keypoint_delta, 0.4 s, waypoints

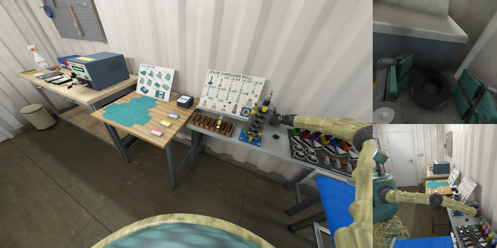R 584 621 817, -62 41 67, 74 0 67, 77. Base. Camera 615, 0 65 76, 100 0 0

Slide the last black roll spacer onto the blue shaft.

R500500500521500520478500481 B500500500
